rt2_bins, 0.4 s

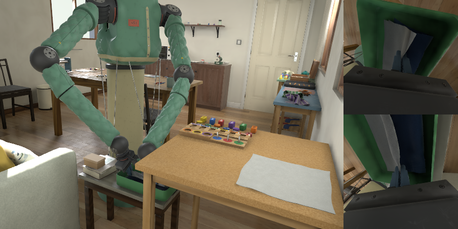R 558 -205 476, -24 35 -91, 51 -75 -42, 3. L 684 -115 476, -24 35 -91, 52 -75 -42, 3. Base. Camera 1692 -603 1151, -84 47 -28, 47 88 5

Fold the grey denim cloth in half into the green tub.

0 128 127 128 128 128 128 226 128 127 128 128 128 128 226 128 128 128
